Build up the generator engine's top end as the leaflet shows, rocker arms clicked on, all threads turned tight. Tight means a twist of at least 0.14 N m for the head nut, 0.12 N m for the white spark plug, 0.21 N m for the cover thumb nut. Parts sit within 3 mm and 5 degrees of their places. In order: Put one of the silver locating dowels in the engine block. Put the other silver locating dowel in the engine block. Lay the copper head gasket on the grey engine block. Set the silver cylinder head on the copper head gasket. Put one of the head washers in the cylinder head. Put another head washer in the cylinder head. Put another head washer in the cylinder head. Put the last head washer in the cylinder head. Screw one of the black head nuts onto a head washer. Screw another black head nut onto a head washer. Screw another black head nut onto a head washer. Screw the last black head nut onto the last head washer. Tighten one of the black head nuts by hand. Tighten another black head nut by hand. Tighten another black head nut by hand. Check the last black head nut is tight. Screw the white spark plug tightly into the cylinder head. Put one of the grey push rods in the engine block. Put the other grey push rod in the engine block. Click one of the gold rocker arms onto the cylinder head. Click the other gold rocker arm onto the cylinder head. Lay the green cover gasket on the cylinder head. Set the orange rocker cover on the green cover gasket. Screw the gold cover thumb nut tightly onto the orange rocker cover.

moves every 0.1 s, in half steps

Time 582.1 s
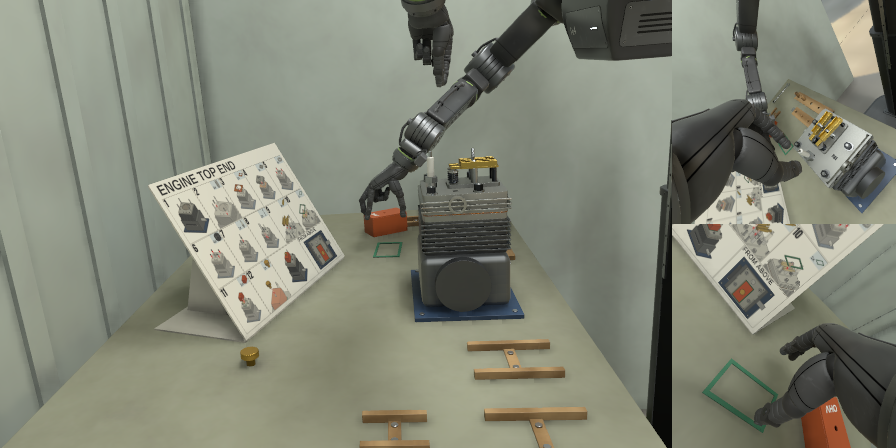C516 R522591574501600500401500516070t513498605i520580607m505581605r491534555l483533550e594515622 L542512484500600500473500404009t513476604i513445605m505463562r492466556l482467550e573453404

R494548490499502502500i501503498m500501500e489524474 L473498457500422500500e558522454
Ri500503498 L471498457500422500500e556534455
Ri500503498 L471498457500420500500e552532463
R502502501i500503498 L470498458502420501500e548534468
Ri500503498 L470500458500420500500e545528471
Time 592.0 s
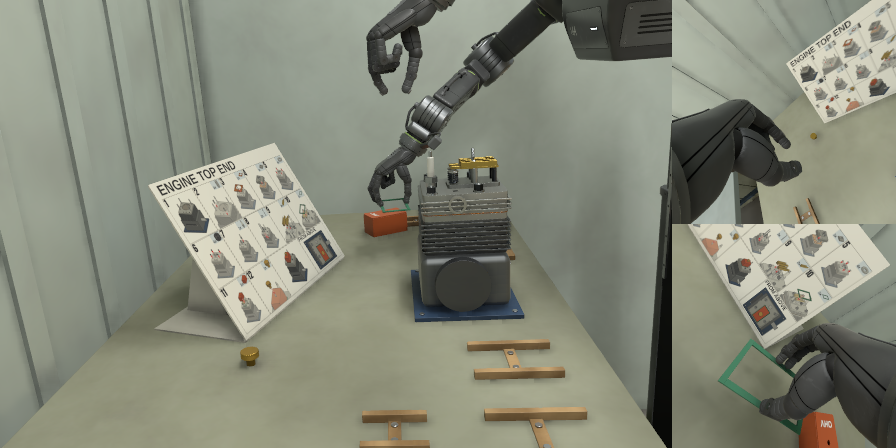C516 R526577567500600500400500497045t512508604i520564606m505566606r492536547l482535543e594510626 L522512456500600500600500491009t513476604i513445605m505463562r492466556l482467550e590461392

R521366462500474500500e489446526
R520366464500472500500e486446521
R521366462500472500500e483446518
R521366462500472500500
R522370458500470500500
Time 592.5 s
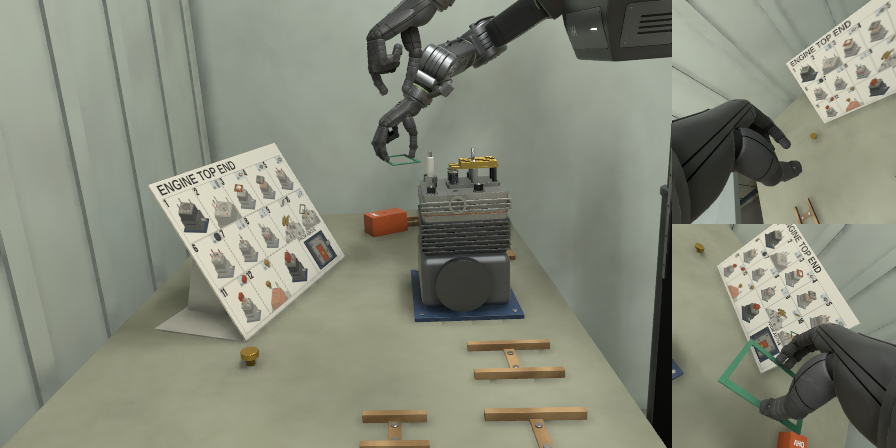C516 R530550560499600500402499479045t512508604i520564606m505566606r492536547l482535543e591500630 L522512456500600500600500491009t513476604i513445605m505463562r492466556l482467550e590461392

R527388447498464499500
R535410435498454499500
R540442422498446499500
R544468415498440499500
R546486411498436499500
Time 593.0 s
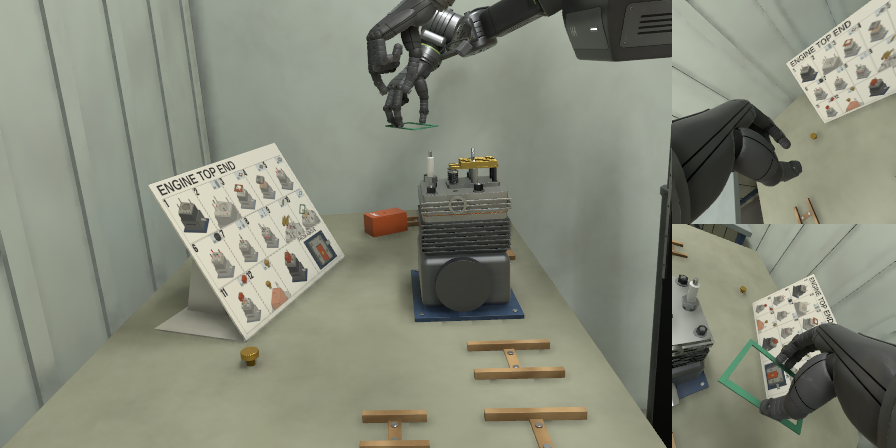C516 R536534548499600499411499454045t512508604i520564606m505566606r492536547l482535543e586494629 L522512456500600500600500491009t513476604i513445605m505463562r492466556l482467550e590461392

R547494407498434499500
R547496407498434499500e451502459
R549498406498434499500e448502456
R549498408498436499500e446502450
R549498408498436499500e445504443
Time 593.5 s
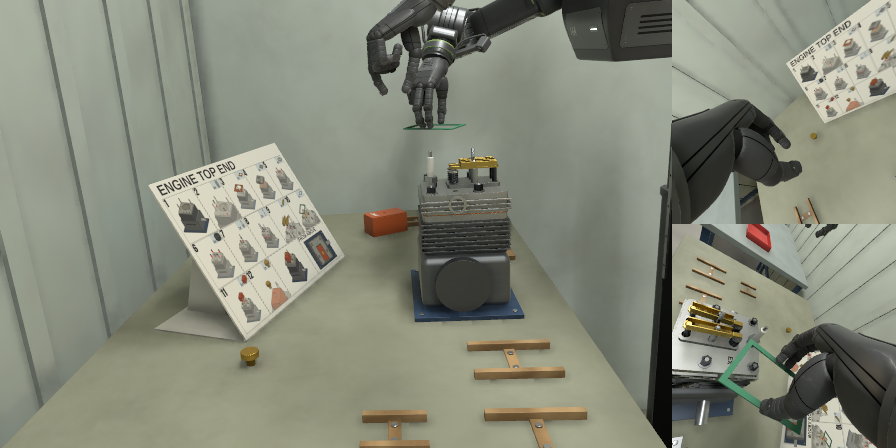C516 R546533528500600499444499417045t512508604i520564606m505566606r492536547l482535543e576495621 L522512456500600500600500491009t513476604i513445605m505463562r492466556l482467550e590461392

R549498408498436499500e444504439
R546500411498438501500
R540506422498444499500
R534512437498454499500
R524522457498468499500
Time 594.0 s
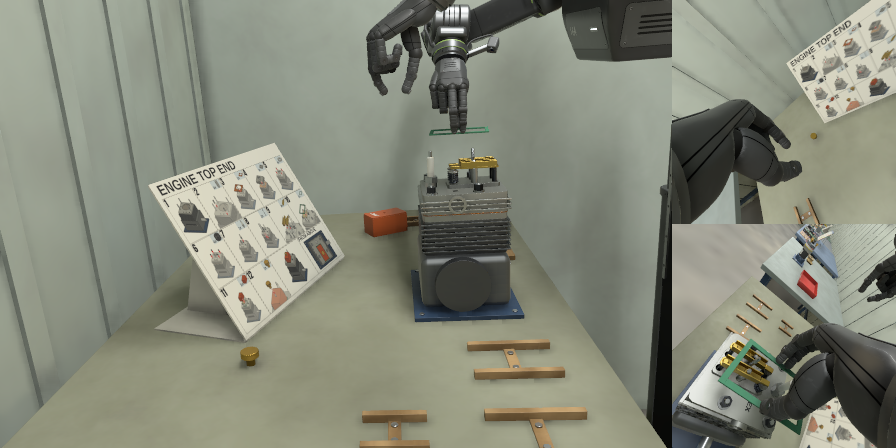C516 R554534511501600499482499402045t512508604i520564606m505566606r492536547l482535543e566496608 L521512456500600500600500491009t513476604i513445605m505463562r492466556l482467550e590461392

R515530475
R509524490
hold
hold
hold
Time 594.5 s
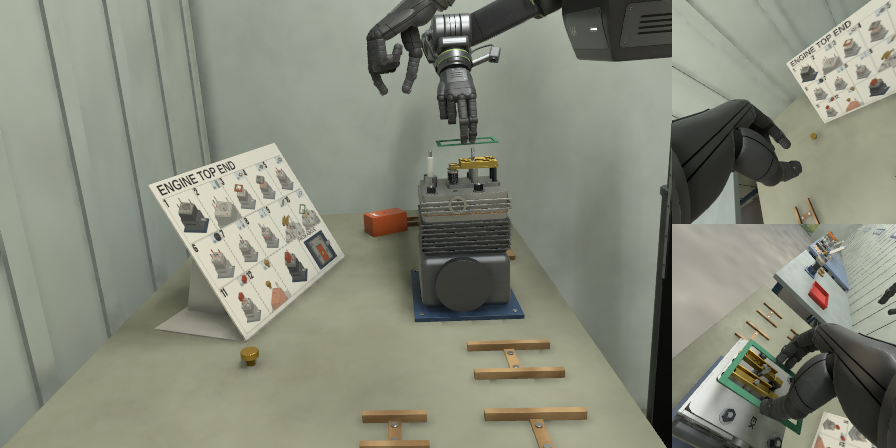C516 R556538508502600498489498401045t512508604i520564606m505566606r492536547l482535543e566499605 L522512456500600500600500491009t513476604i513445605m505463562r492466556l482467550e590461392

hold
R505506489499498502500
R509512475499496502500
R511520474
R510524480500496500500
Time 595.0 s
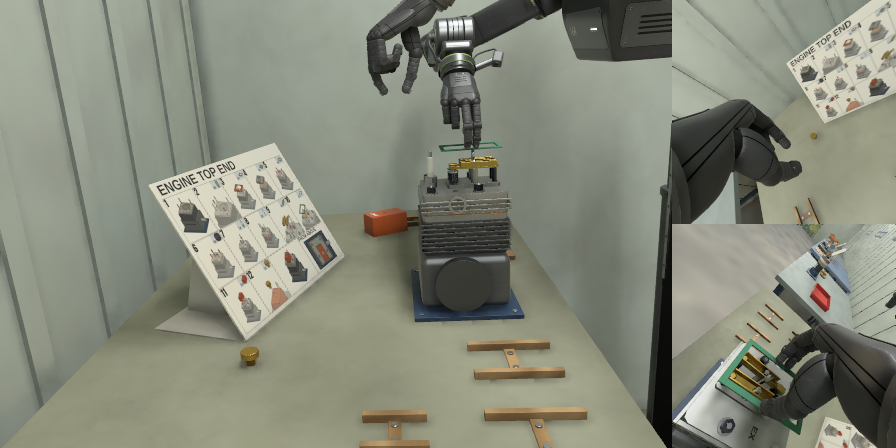C516 R557540504501600498491498400045t512508604i520564606m505566606r492536547l482535543e565500603 L522512456500600500600500491009t513476604i513445605m505463562r492466556l482467550e590461392

R505526489
R504528495
R504528499
R504528501
R502528501
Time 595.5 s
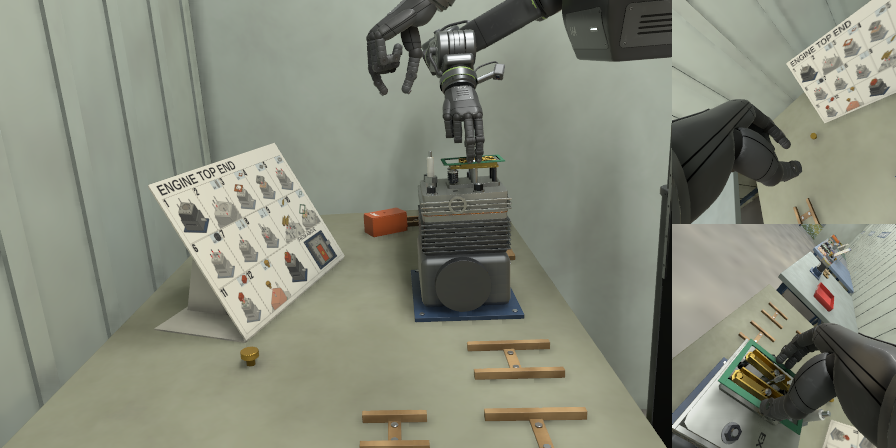C516 R557546503501600498492498400045t512508604i520564606m505566606r492536547l482535543e565504601 L522512456500600500600500491009t513476604i513445605m505463562r492466556l482467550e590461392

R502530501
R504530501
R503528503
R501526502
R501522502
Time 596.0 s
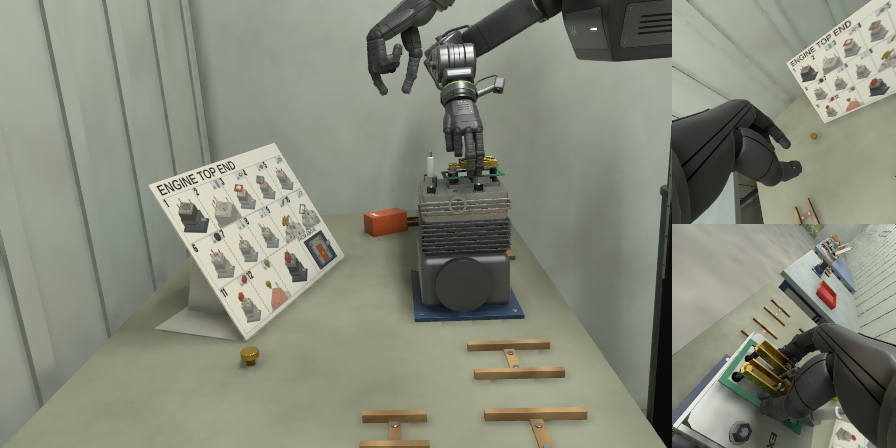C516 R557552503501600498492498400045t512508604i520564606m505566606r492536547l482535543e567506601 L522512456500600500600500491009t513476604i513445605m505463562r492466556l482467550e590461392

R501518502
R502516501
hold
hold
R503502503
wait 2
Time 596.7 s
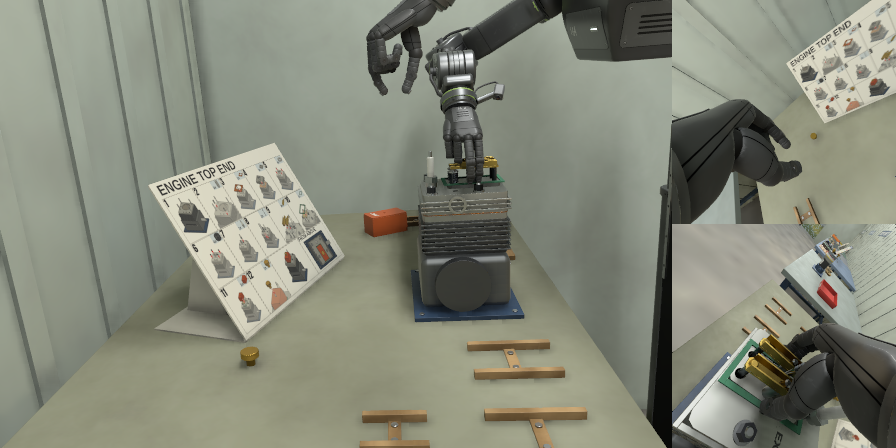C516 R557554503501600498492498400045t512508604i520564606m505566606r492536547l482535543e568508601 L522512456500600500600500491009t513476604i513445605m505463562r492466556l482467550e590461392

Rt501512499i500496499m500494498
Rt501506500i500502500m500500499r500500501l500500501
Rt501499500i500508500m500506500r500498507l501498506
Rt501496500i500510500m500508500r500499506l500499505
Rr500500506
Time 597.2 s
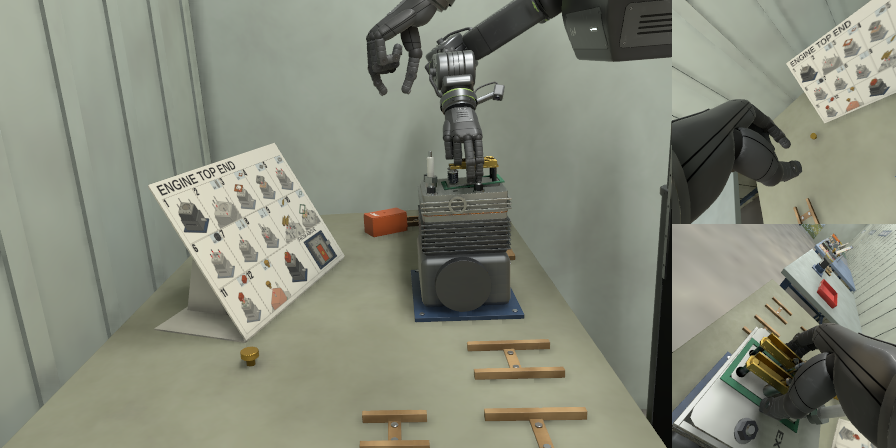C516 R557555503501600498492498400050t513508605i520571606m505571605r492534552l482533547e568508601 L521512456500600500600500491009t513476604i513445605m505463562r492466556l482467550e590461392

Rt500496500r500500504l500499502
Rl501499502
Rr499500503
Rr499500503
hold
R504500499
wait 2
R500500500t500505500i500496500m500495500r500501500
R496500501
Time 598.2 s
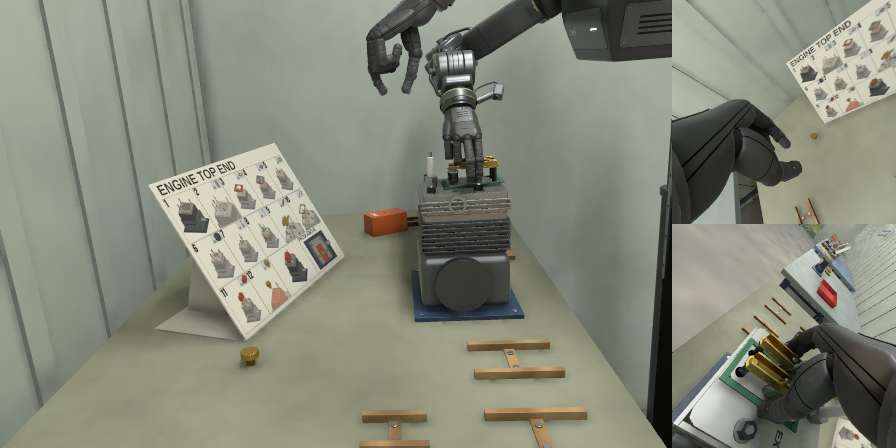C516 R557555503501600498491498400056t513505605i520573606m505574605r491533556l482533550e568508601 L521512456500600500600500491009t513476604i513445605m505463562r492466556l482467550e590461392

R489498503t500505500i500496500m500495500
R484498504t500504500i500499500m500498500r500500499
R482498505t500509500i500496500m500496500r500500498l500501498
R484500504t499500500i500499500m500499500r500500499l500501500
R491502504t500498500l500500501
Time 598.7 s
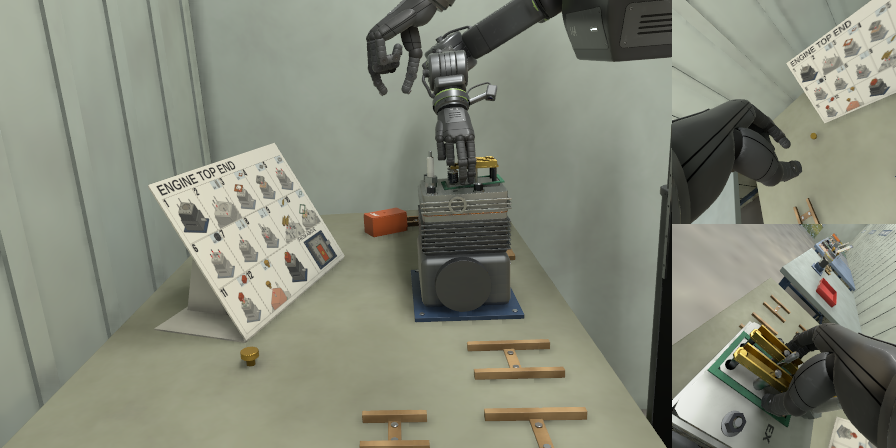C516 R553555504501600498492498400043t513512605i520568606m505568605r491534555l482533549e567507601 L521512456500600500600500491009t513476604i513445605m505463562r492466556l482467550e590461392

Rt500496500r500500501l500500501
R499504502m500501500
hold
R501504502
hold
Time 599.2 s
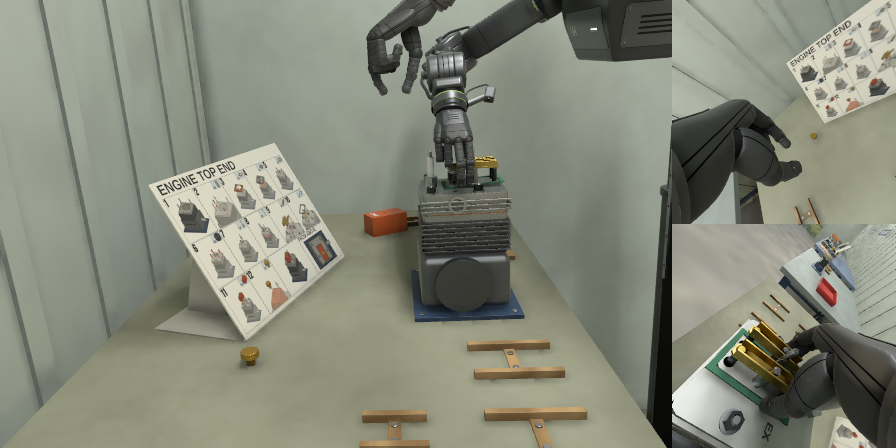C516 R553555504501600498492498400047t513510605i520569606m505569605r491534556l482533550e567507601 L522512456500600500600500491010t513476604i513445605m505463562r492466556l482467550e590461392

hold
R502502501
hold
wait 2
R503502503
R503504503
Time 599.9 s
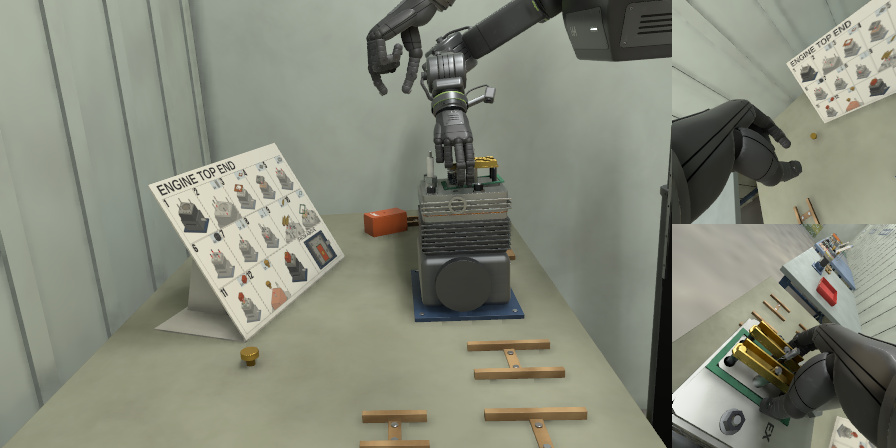C516 R553556504501600498492498400047t513509605i520569606m505569605r491534556l482533550e567507600 L522512456500600500600500491010t513476604i513445605m505463562r492466556l482467550e590461392

hold
hold
R504502501
R506502502
R508502500
hold
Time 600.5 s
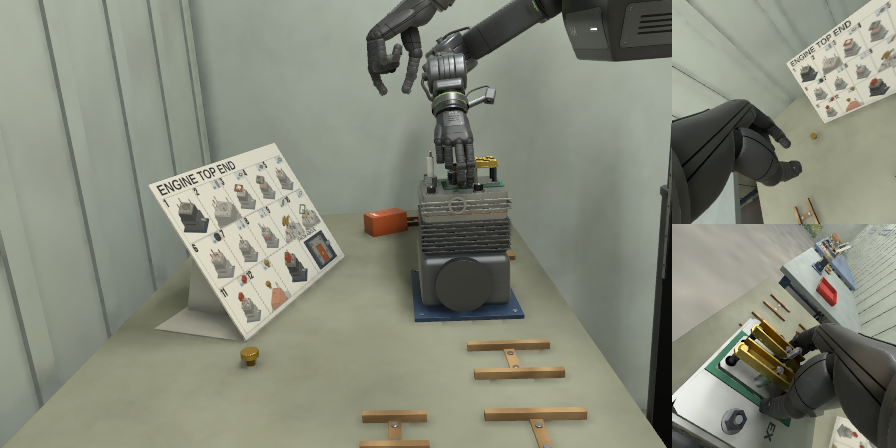C516 R553556504501600498492498400047t513509605i520569606m505569605r491534555l482533550e567508601 L521512456500600500600500491010t513476604i513445605m505463562r492466556l482467550e590461392

R508502500
R508504502
hold
hold
hold
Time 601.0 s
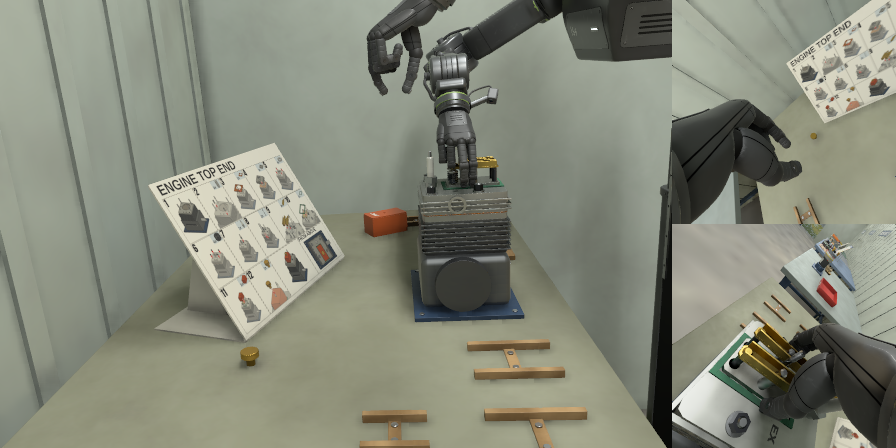C516 R554556504501600498492498400048t513509605i520569606m505569605r491534555l482533550e568508601 L522512456500600500600501491010t513476604i513445605m505463562r492466556l482467550e590461392

R501492502
R501478502
R501456502e487474503
R504438501
R504428501
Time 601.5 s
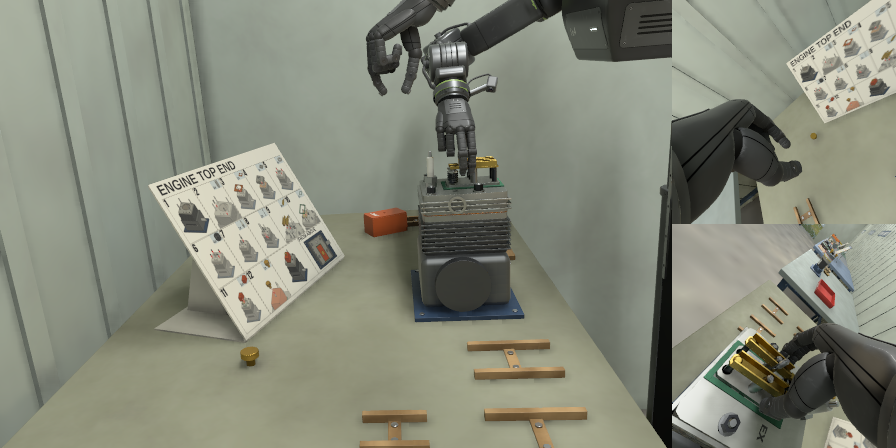C516 R554549504501600498492498400047t513509605i520569606m505569605r491534556l482533550e566505601 L521512456500600500600500491009t513476604i513445605m505463562r492466556l482467550e590461392

R504426501
R503436503
R501450502
R501470502
hold
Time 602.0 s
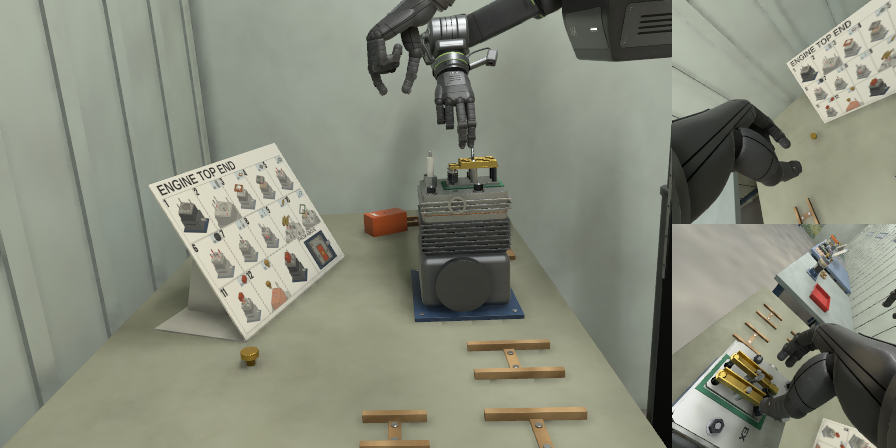C516 R554539504501600498492498400047t513509605i520569606m505569605r491534556l482533550e564499602 L521512456500600500600500491009t513476604i513445605m505463562r492466556l482467550e590461392

hold
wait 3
Rt500498500i500503500m500501500r500500501
Rt500492501i499510501m499507501r500498510l501498505
Rt500486500i499513500m499513501r499510534l501500522
Rt500485499i498516498m498516500r497535545l498520538
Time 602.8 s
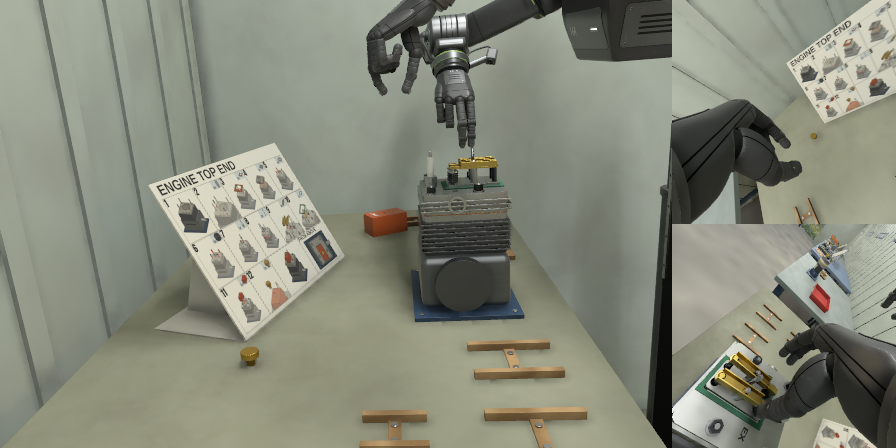C516 R554539504501600498492498400058t513504605i519576606m505573606r492532562l483532553e563499602 L522512456500600500600500491009t513476604i513445605m505463562r492466556l482467550e590461392

Rt500488498m499514499r498557533l493549532
Rl493550515
Rr501521501l496536498
Rr500508499l500513495
R503498503t500502501i500493501m500497500r500499499l501499500
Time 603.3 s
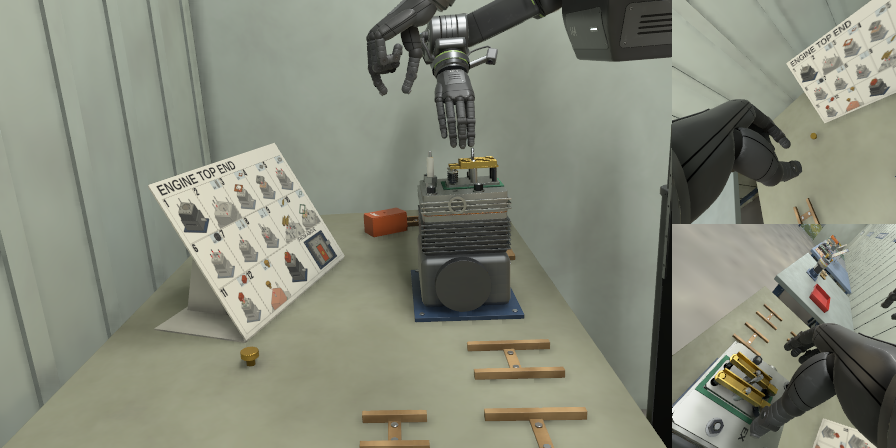C516 R554539504501600498492498400081t512490603i518589604m504589605r490587603l476585588e563499602 L522512456500600500600500491009t513476604i513445605m505463562r492466556l482467550e590461392

R501496513500508500500t500504501i500492501m500495500r500497499
R495494526500518500500t500504501m500495500
R489492549500534500500t500505501m500495500r500496500
R482490572500548500500m500496500r500497500
R479486590500562500500
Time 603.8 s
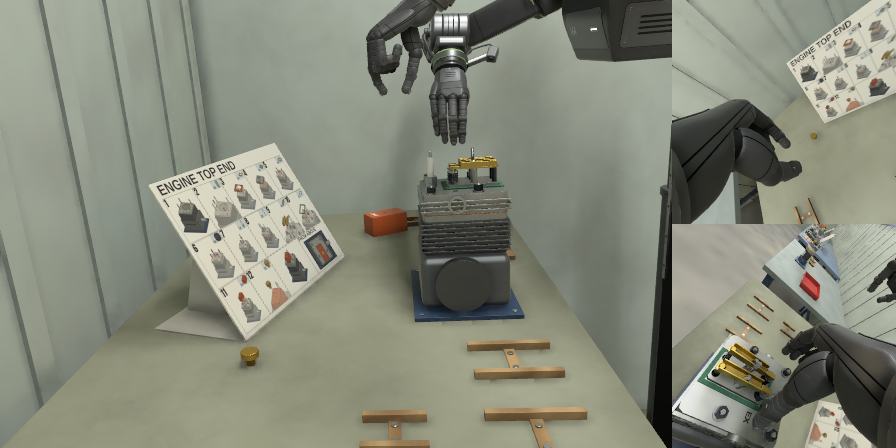C516 R552538510501600498477498403074t512495605i518581605m504582605r490582602l477578590e567499607 L521512456500600500600500491009t513476604i513445605m505463562r492466556l482467550e590461392

R474484603500570500500
R472484608500574500500t500502499
R469484610502576501500t500506501i500495501m500497500
R471486610502576501500t500499499i500500501m500499500
R471488610502578501500t500499499i500501500
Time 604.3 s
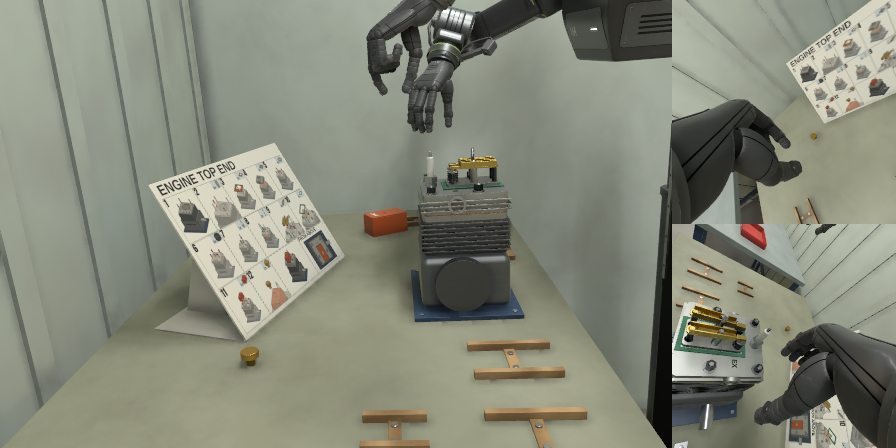C516 R546535531500600498433499426066t513500605i518578606m504580605r490581602l477579590e579498622 L522512456500600500600500491009t513476604i513445605m505463562r492466556l482467550e590461392

R471492610502578501500t500498499e555482549
R469496610502578501500
R469498610502578499500
R469500610502578499500e536468535
R469500612502578499500e526450532
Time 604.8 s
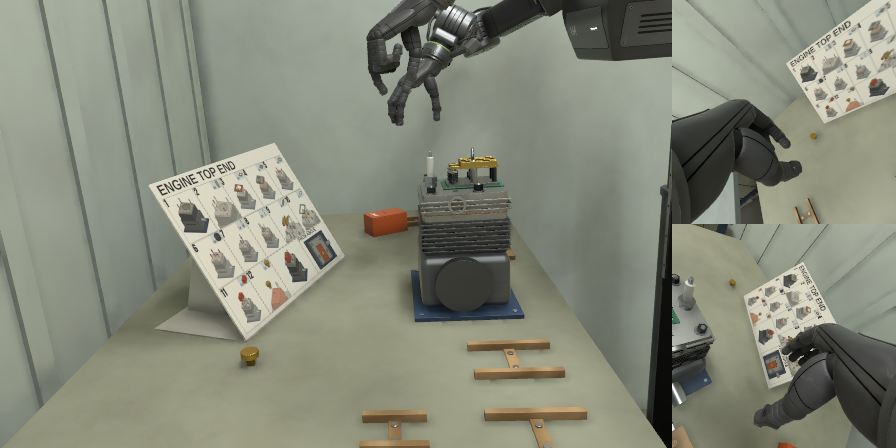C516 R539534552500600499404499471070t513498604i518581605m504580605r490581602l477579590e589494631 L522512456500600500600500491009t513476604i513445605m505463562r492466556l482467550e590461392

R469500612502578501500e519438528
R469504612502578501500e514436525
R471512610502576501500e510442517
R471534610502576499500e502456509
R472560608501576498500e495468503
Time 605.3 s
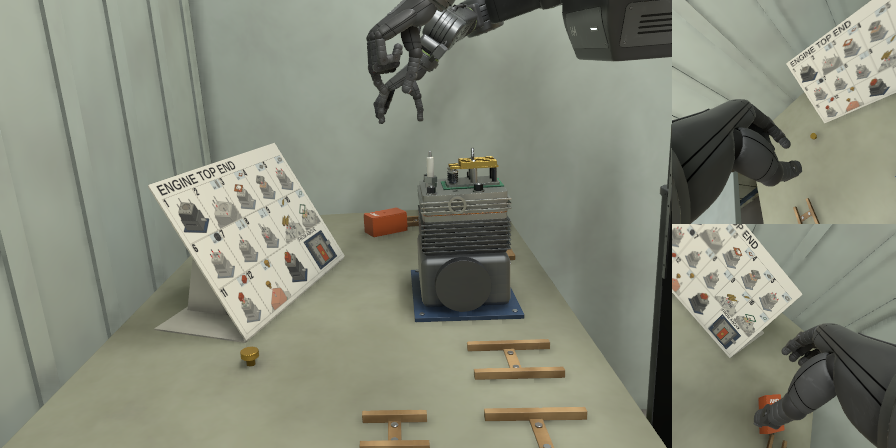C516 R533536574500600499403500523070t513498604i518581605m504580605r490581602l477579590e592482636 L522512456500600500600500491009t513476604i513445605m505463562r492466556l482467550e590461392

R471590604501574498500e483488493
R473612598502568501500e477506487
R476628593502564501500
R478636587502562501500
R481640584502560501500
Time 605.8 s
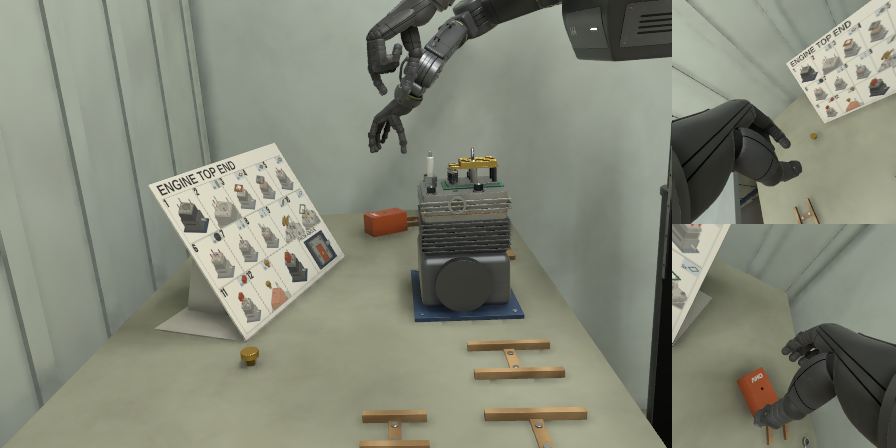C516 R527557594500600499424501566070t513498604i518581605m504580605r490581602l477579590e589484634 L521512456500600500600500491009t513476604i513445605m505463562r492466556l482467550e590461392

R481640582502558501500
R482632578502554499500e466562459
R485620570500550500500e466558457
R486596556500540500500
R491570539500530500500
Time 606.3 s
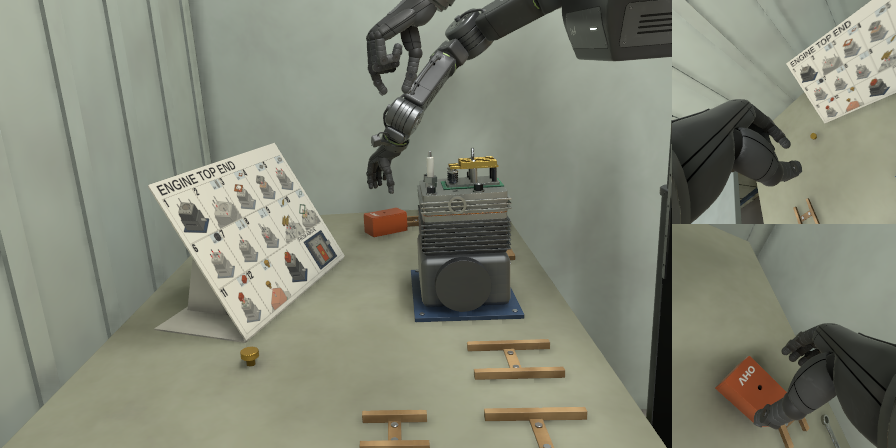C516 R522582609501600499453501588070t513498604i518581605m504580605r490581602l477579590e583496627 L521512456500600500600500491009t513476604i513445605m505463562r492466556l482467550e590461392

R496542522
hold
hold
R502502501
hold
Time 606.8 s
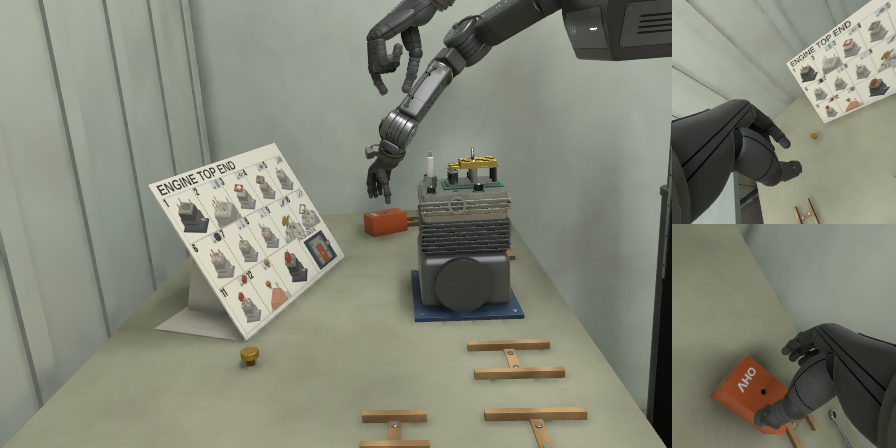C516 R522588612501600500460501592070t513498604i518581605m504580605r490581602l477579590e582499624 L522512456500600500600500491009t513476604i513445605m505463562r492466556l482467550e590461392

hold
R504516499500502500500
R507532498
R509552498501504502500
R511560497501504502500
R509558498
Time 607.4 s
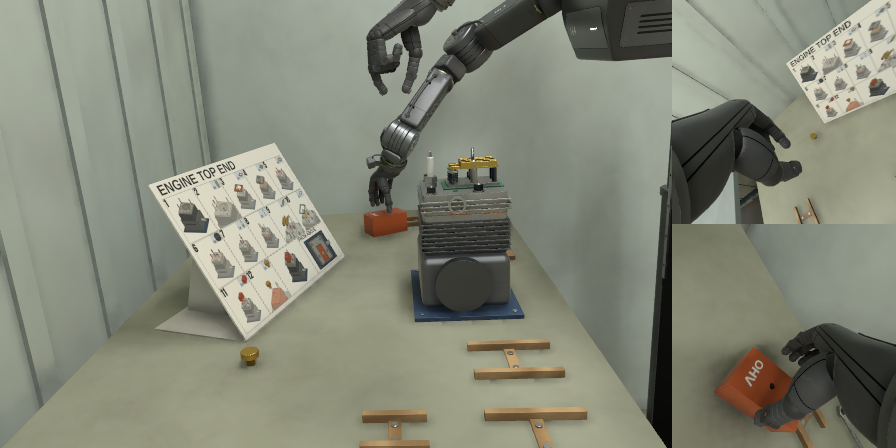C516 R523595612500600500461500592070t513498604i518581605m504580605r490581602l477579590e581503621 L522512456500600500600500491009t513476604i513445605m505463562r492466556l482467550e590461392

R507546498
R504528499
hold
hold
hold
